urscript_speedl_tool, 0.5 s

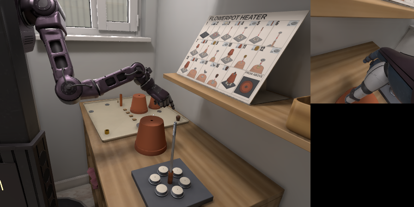R 55 322 804, 21 90 37, 86 1 -51, 55, tips 13 -7 104, 13 86 105, 5 36 62, -8 34 56, -18 33 50. Base. Camera 1319, 2 37 93, 100 -5 0

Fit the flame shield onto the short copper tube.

speedl(in_tool([0.082, -0.149, 0.146, 0.11, 0.04, -0.26]), a=5)
rq_move(81)
set_thumb([0.000, 0.000, 0.000])
set_index([0.000, 0.000, 0.000])
set_middle([0.000, 0.000, 0.000])
set_ring([0.000, 0.000, 0.000])
set_little([0.000, 0.000, 0.000])
set_base([0.000, 0.000, 0.000])
